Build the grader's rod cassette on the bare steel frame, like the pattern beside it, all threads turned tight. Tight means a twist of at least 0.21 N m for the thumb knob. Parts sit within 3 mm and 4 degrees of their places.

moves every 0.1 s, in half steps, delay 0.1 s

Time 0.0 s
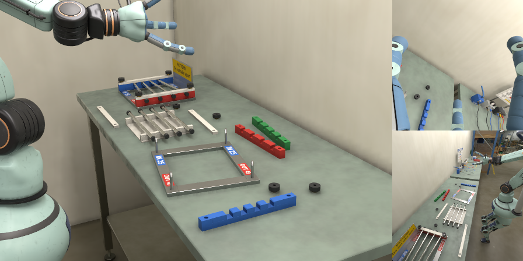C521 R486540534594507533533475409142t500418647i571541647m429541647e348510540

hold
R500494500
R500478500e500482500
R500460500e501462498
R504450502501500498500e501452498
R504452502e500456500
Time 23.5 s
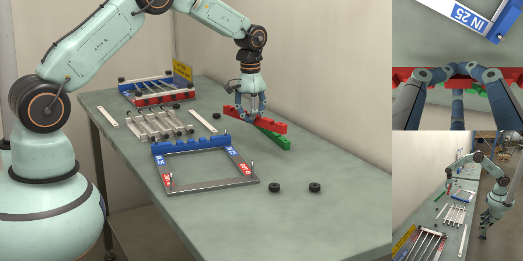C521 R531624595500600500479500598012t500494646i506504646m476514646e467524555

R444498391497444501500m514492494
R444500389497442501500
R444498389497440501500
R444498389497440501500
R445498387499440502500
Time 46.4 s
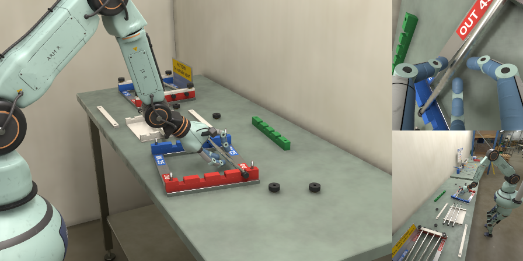C521 R508643572569568527437574475032t500476647i520512647m479512647e441520532

R476418509
R463430541499496497500
R439468577497492497500t500501500i500499500m501500500
R426494598497492495500
R424500603497492495500
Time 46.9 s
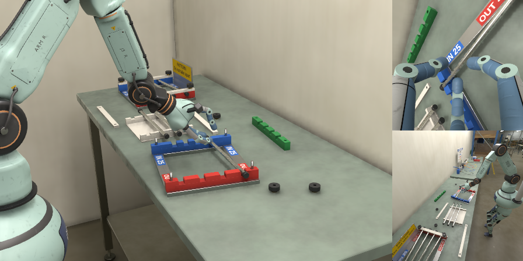C521 R497628579569567528439574472032t500476647i521512647m479512647e428510530

R424500601497492495500
R422500601500494494500i499500500m501499500
R422500601502496494500
R423500601501496496500t500501500i499500500
R422500603501498496500
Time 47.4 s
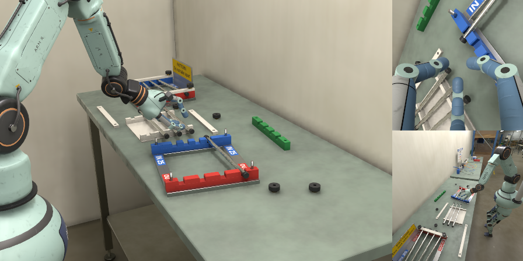C521 R476628607571563531445577468030t500477647i520511646m481511647e416514545

R422500601503500497500
R422500603504502499500
R423500601506504502500i499499500
R429510594506504502500
R436522584506504502500
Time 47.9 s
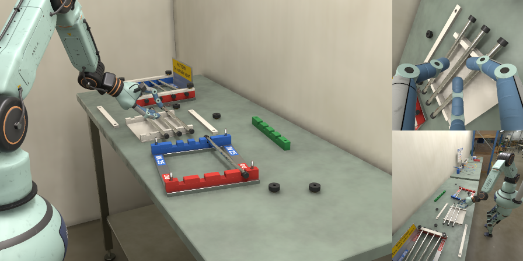C521 R454628634572562532445579471028t500478647i520511646m481511646e403523558

R455534559506502502500
R478544529
R493534508502500501500
hold
hold
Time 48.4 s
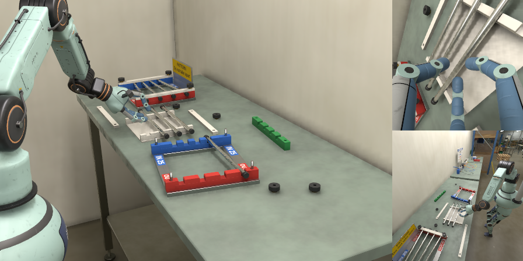C521 R444636647572562532444579475028t500478647i519511646m481511646e397535567

R508514501
R513528504
R517534506
R517532506
R513528504
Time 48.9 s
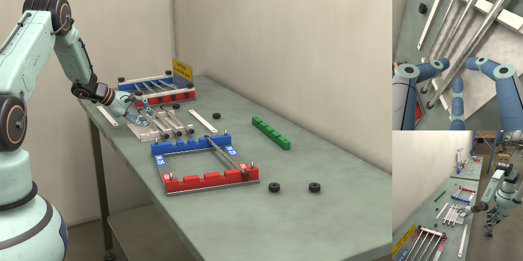C521 R446641648572562532444579475028t500478647i519511646m481511646e399539569

R511524504
R505514504
hold
R500502500i500501500
Rt500505500i496499500m504499500
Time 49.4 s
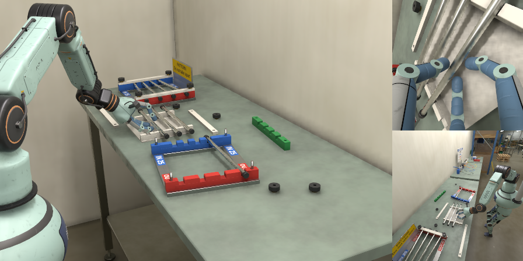C521 R449646649572562532444579475027t500478647i519510646m481510646e400543571

hold
R500502500t500505500i496499500m504499500
Rt500500499i496498500m504498500
Rt500499499i496498500
Ri496498500m504498500
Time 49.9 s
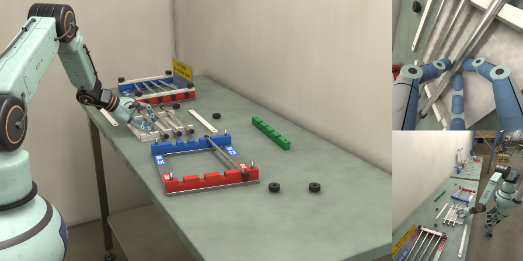C521 R449646649572562532444579475019t500480647i514508646m486508646e400543571

Ri496498500m504498500
Ri496498500m504498500
Ri496497500m504497500
Ri496497500m504497500
Ri495497500m504497500
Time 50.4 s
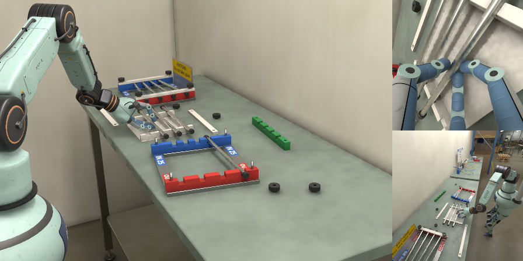C521 R449646649572562532444579475012t500479646i509506647m491506647e400544571

Ri497498499m501499499
Rt500507498i492495495m507495495
Rt500513494i486491489m514491489
Rt500517492i481488485m519488486
hold
R498500499
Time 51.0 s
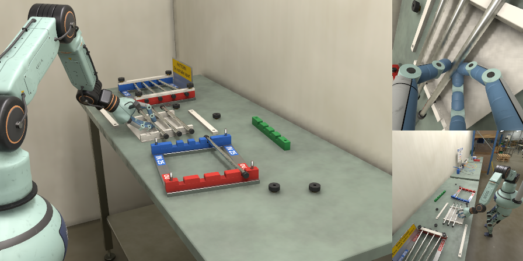C521 R449646649572562532444579475005t500481646i505504646m494504645e400544571

Rm518489487
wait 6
R500476500
R504452493
R520444465498498499500
R540452431494498500500
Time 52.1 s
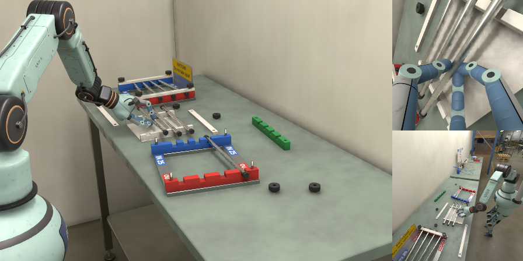C521 R449642649572562532444579475005t500481646i505504646m494504645e400540569

R555468409493498502500
R564484397493500502500
R565492391493502502500
R566492389495502503500
R566490389496504505500
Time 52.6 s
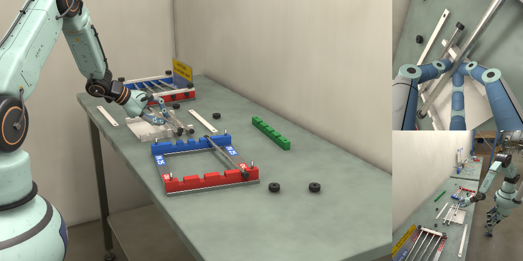C521 R463634625571564530443577470005t500482646i505504646m494504645e410524557

R565492391498506506500
R565492391498508506500
R565492391500508506500
R565492391500510506500
R565492391503512505500
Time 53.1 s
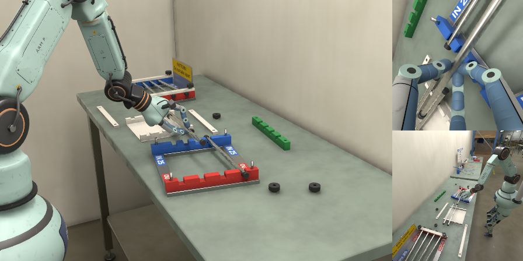C521 R482632595568568526438573472005t500482646i505504646m494504645e421514541

R562494396503512505500
R553504408503512505500
R537520440501508503500
R516534471500504500500
R504524493
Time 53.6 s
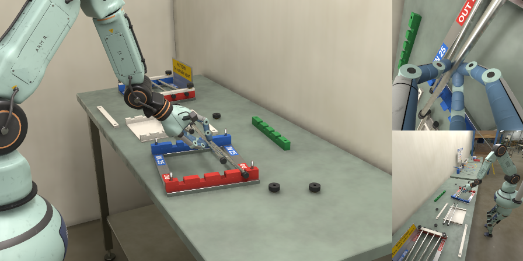C521 R497634570567571521432570479005t500482646i505504646m494504645e431511529

hold
hold
R498498499
R498500499
R500510500500502500500
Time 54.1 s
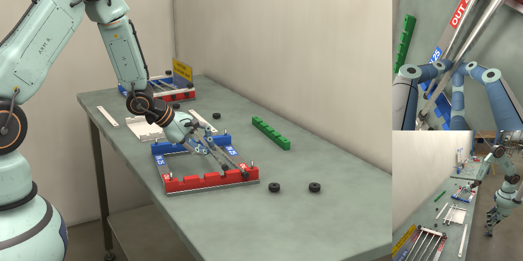C521 R497637569568571520432571480005t500482646i505504646m494504645e433513530

R499520502
R499524502502500501500
R498522499
R498520499
R498518499
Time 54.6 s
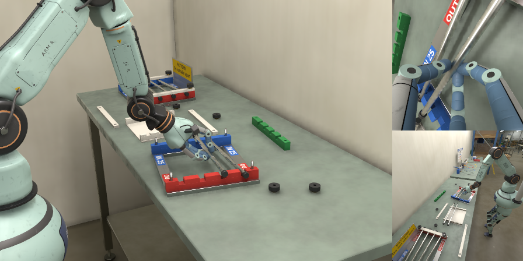C521 R497642569568571520432570481005t500482646i505504646m494504645e435516533

R500510500
hold
hold
hold
Rt500513494i485490489m515490489
Rt500506497i497497495m504497496
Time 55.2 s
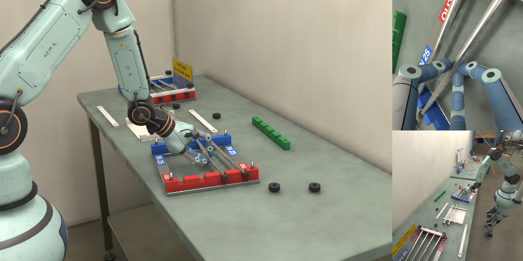C521 R497644569568571520432571481005t500482646i505504646m494504645e436518534

Rt500498500i510505500m490505500
Rt500495501i515507501m485507501
Rt500494501i516507502m484507502
hold
R498496499t500499500i504502500m497502501
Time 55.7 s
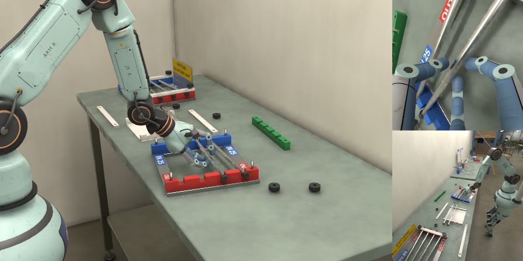C521 R497644569568571520432571481030t500476647i520511646m480511646e436518534

R487480496i500501500
R473462498i499500500
R467452523499496497500
R463452555497492497500t500501500m501499500
R459468587496490494500i499499500
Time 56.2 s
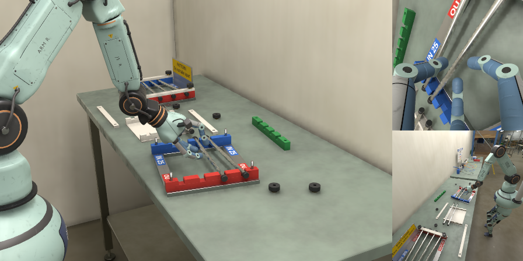C521 R491636572568570521433571479033t500476647i521512647m479512647e430512532

R452488608496488492500
R447496617497488491500
R446498619499490491500t500501500m501499500
R447496617500492494500i499500500m501500500
R447496617500492494500
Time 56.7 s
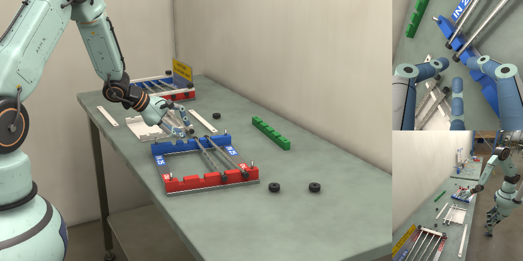C521 R478632602571566526441575471030t500477647i520512647m480511647e419515544

R447496617502494494500
R446498619504496495500m501499500
R447496617505498497500i499499500m501500500
R448496613507500498500t500501500m501499500
R452500608508500501500
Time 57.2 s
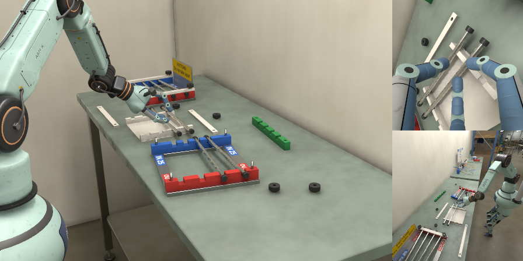C521 R463631634572563529445578471028t500478647i519511646m481511647e409525558

R457508599508500503500
R472522565506500502500
R486534531504500499500
R497524509
R499510502
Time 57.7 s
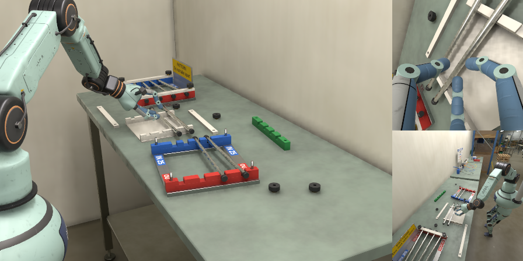C521 R454636652572562531444579475027t500479647i519511646m482510647e403539568

hold
hold
R511520504
R521538507
R522544509
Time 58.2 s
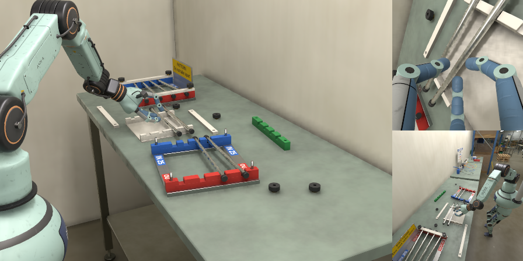C521 R456640652572561532444579475027t500479647i519511646m482510647e403541569

R518538508
R509522503
hold
Rm500501500
R500502500t500505500i496499500m505498500
hold
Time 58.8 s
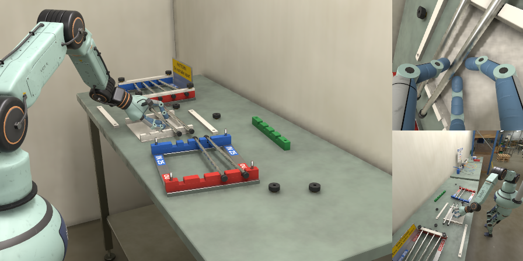C521 R459646654572561532444579475026t500479647i519510646m482510647e405548572

Rt500502500i496498500m505498500
Rt500499500i496498501m505497500
Ri496498500m505497500
Ri496497500m505497500
Ri495497500m505497500
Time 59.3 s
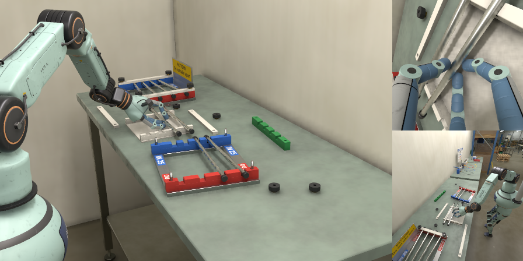C521 R459646654572561532444579475017t500480647i513508647m489506647e405548572

Ri496497500m501499499
Ri495497499m500500499
Rt500501499i495497499
Ri495497499
Rt500508497i493495495m508495496
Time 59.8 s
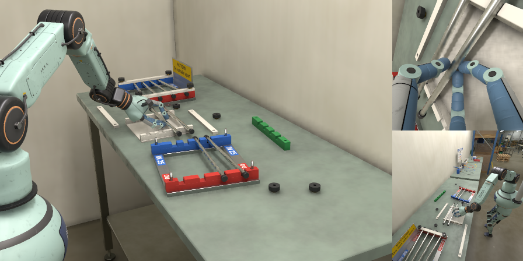C521 R459646654572561532444579475011t500479647i508505647m491506647e405548572

Rt500514494i486491490m515491491
Rt500518491i482488485m520488486
Rt500517492
hold
R498500499
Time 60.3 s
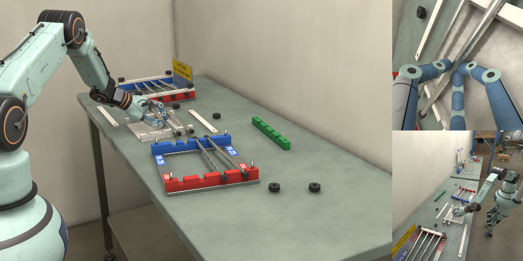C521 R459646654572561532444579475005t500482646i505504646m494504645e405548572

hold
R498502499
hold
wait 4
R500476500
R503454492
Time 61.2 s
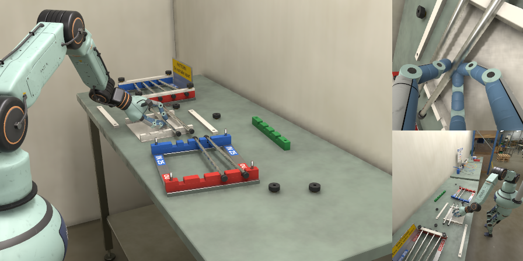C521 R459646654572561532444579475005t500481646i505504645m494504645e405548572

R512442464497500501500
R521450429495502503500
R530466403493502502500
R536484385492502504500
R536492379492504504500
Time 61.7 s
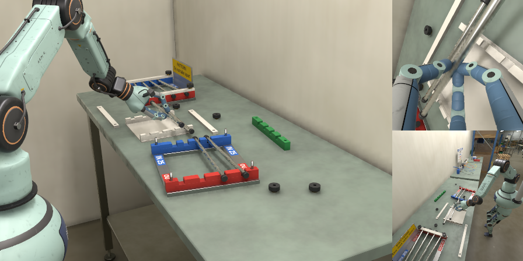C521 R463635640572563530443577473005t500482646i505504646m494504645e408532563

R536492379494506504500
R536492379496508507500
R538492380497508508500
R538492380498510506500
R537492382498512506500
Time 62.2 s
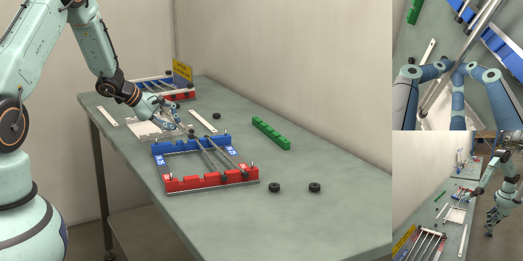C521 R473633608569568524438573472005t500482646i505504646m494504645e415517548

R535492381499514508500
R535492381502516507500
R533496387502516507500
R531504401503514505500
R519520435501510503500
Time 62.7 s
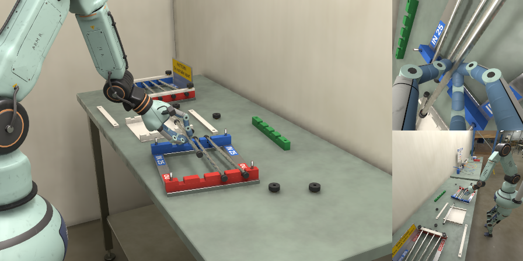C521 R482631576567572516430569481005t500482646i505504646m494504645e422508533

R508532471499506502500
R503524492
R501508498
hold
hold
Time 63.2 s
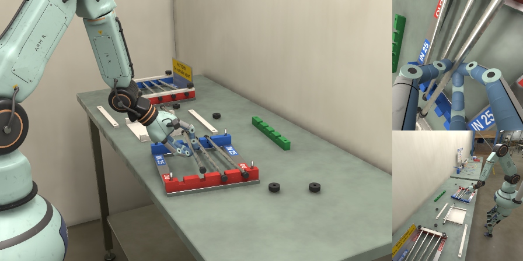C521 R485637567567573513428568485005t500482646i505504646m494504645e426510532

R499512502504502499500
R499524502506502500500
R500526500
R500520500
R500520500
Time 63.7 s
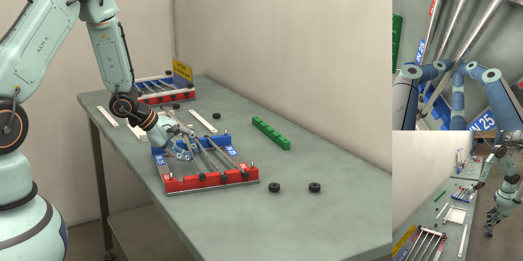C521 R485641567567573515428568488005t500482646i505504646m494504645e429513534

R497518501
R498512499
R500502500
hold
hold
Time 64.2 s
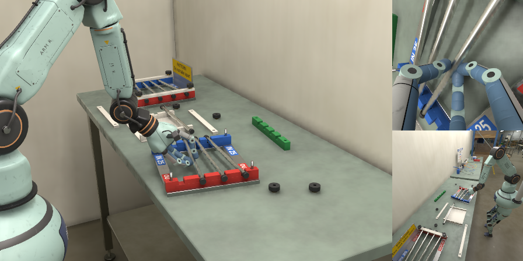C521 R485644567567573515428568488005t500482646i505504645m494504645e430515536

Rt500508496i491494494m509494494
R500500500t500501500i499500500m501500500
Rt500498500i502501500m498501500
Rt500496500i503502500m496502500
Rt500491499i513507500m488506500
Rt500491500m488506501
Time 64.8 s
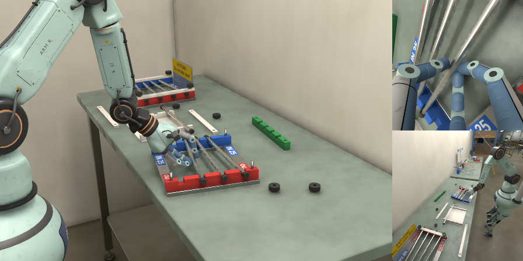C521 R485644567567573515428568488012t500477647i508506646m491506645e430515536

Rt500497500i511505501
Rt500504500m495503501
hold
Ri501501500
R492488499
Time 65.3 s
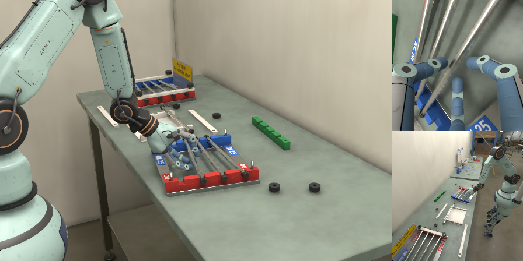C521 R485644567567573515428568488031t500475646i520511647m480512646e430515536

R480470496
R479446499m499500500
R484422510500498500500
R486432542499492497500
R483462583496486494500t500501500m501500500
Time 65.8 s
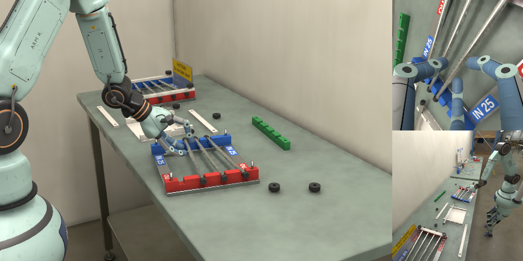C521 R481631568567573516429569487032t500476646i521512646m479512646e423507530

R479488613494484492500t500503499i496498499m504498499
R479498621496486492500t500506498i492495497m508496497
R477502621498488493500t500500501i500500501m499500500
R478500619499488491500t500499501i502501501m498501501
R479500620501490492500
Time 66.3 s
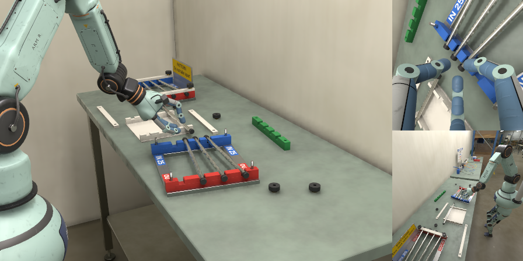C521 R475628598569569522436572475024t500479646i517510646m483510645e416511540

R479500621502490494500
R479500620502492494500
R478500619504494495500
R478500617506496496500
R479500620506496496500
